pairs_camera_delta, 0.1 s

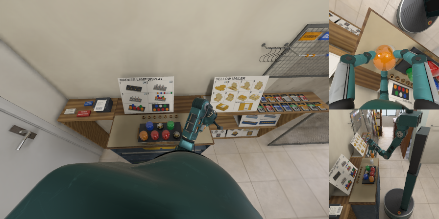R 248 104 728, 1 56 83, -100 5 -2, 48, tips 0 -31 151, 29 17 152, -29 16 152. Base. Head 25 55. Camera 801, 0 -57 -82

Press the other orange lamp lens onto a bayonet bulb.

position x=-50 y=+0 z=-16 rotation rx=-0.5 ry=-4.7 rz=-5.7 grip=-15 thumb thumb_x=+0 thumb_y=+29 thumb_z=-14 index index_x=-39 index_y=-22 index_z=-25 middle middle_x=+39 middle_y=-22 middle_z=-25 | base forward=+0 left=+0 turn_left=+0.0 | head pan=-0.1 tilt=+0.0
